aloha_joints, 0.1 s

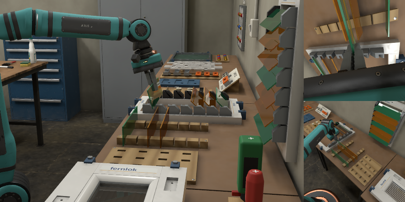R joints -10 -9 105 -9 70 -61, 615 62 156, 26 -10 -96, -92 29 -28, 4. Base. Camera 393 -1343 483, 14 96 -26, 99 -15 -1
[-0.170, -0.156, 1.831, -0.155, 1.228, -1.057, 0.03, 0.000, 0.000, 0.000]

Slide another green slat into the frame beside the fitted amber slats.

[-0.301, -0.124, 1.831, -0.301, 1.092, -0.866, 0.00, 0.000, 0.000, 0.000]
